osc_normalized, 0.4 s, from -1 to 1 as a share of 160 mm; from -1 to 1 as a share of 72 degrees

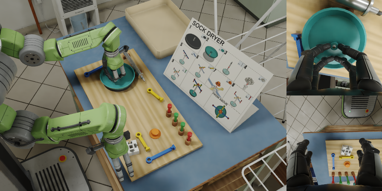R 328 -364 147, 0 0 -100, 0 100 0, 126, tips 18 -74 147, 18 74 147, -18 74 147, -18 -74 147. L 502 45 59, 0 -1 -100, 25 -97 0, 16, tips 18 15 146, 18 -17 146, -18 -7 142, -18 7 143. Base. Camera 190 -810 1108, 29 53 -80, 88 -47 0

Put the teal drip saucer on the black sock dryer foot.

[0.000, 0.000, 0.000, 0.000, 0.000, 0.000, -1.00, 0.000, 0.000, 0.000, 0.000, 0.000, 0.000, 0.000, 0.000, 0.000, 0.000, 0.000, 0.000, -0.002, 0.000, -0.046, 0.000, 0.000, 0.000, 0.99, 0.000, 0.000, 0.000, 0.000, 0.000, 0.000, 0.000, 0.000, 0.000, 0.000, 0.000, 0.000, 0.000, 0.000, 0.000]
